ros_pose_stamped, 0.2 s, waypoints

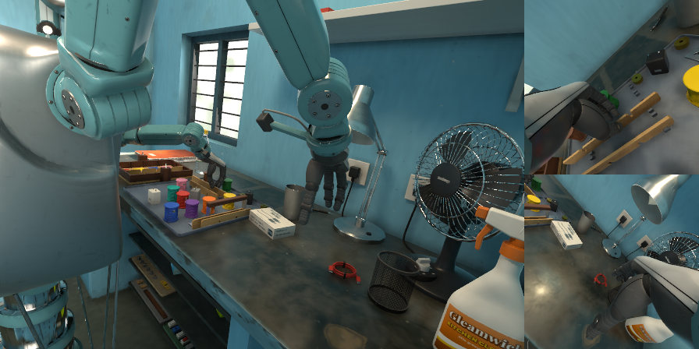R 302 -500 206, 0 0 -100, 100 0 0, 96, tips 15 -12 123, 21 106 124, 4 106 125. L 587 54 43, 1 -1 -100, -100 9 -1, 12, tips 15 -35 124, 21 -61 125, 4 -62 125. Base. Camera -135 -672 376, 79 56 -25, 60 -79 13
right_pose: {position: {x: 0.3020, y: -0.5003, z: 0.2058}, orientation: {x: -0.707, y: -0.707, z: 0.000, w: 0.000}}
right_gripper: {position: 0.0960}
right_thumb: {thumb_x: 0.0150, thumb_y: -0.0119, thumb_z: 0.1231}
right_index: {index_x: 0.0212, index_y: 0.1056, index_z: 0.1243}
right_middle: {middle_x: 0.0041, middle_y: 0.1062, middle_z: 0.1253}
left_pose: {position: {x: 0.5870, y: 0.0542, z: 0.0433}, orientation: {x: -0.675, y: 0.738, z: -0.004, w: 0.001}}
left_gripper: {position: 0.0119}
left_thumb: {thumb_x: 0.0153, thumb_y: -0.0346, thumb_z: 0.1239}
left_index: {index_x: 0.0209, index_y: -0.0613, index_z: 0.1251}
left_middle: {middle_x: 0.0039, middle_y: -0.0615, middle_z: 0.1248}
base: {forward: 0.0000, left: 0.0000, turn_left: 0.000}

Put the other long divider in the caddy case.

left_pose: {position: {x: 0.5867, y: 0.0545, z: 0.0359}, orientation: {x: -0.674, y: 0.739, z: -0.003, w: 0.001}}
left_gripper: {position: 0.0075}
left_thumb: {thumb_x: 0.0158, thumb_y: -0.0397, thumb_z: 0.1225}
left_index: {index_x: 0.0209, index_y: -0.0586, index_z: 0.1241}
left_middle: {middle_x: 0.0039, middle_y: -0.0596, middle_z: 0.1243}
base: {forward: 0.0000, left: 0.0002, turn_left: 0.000}
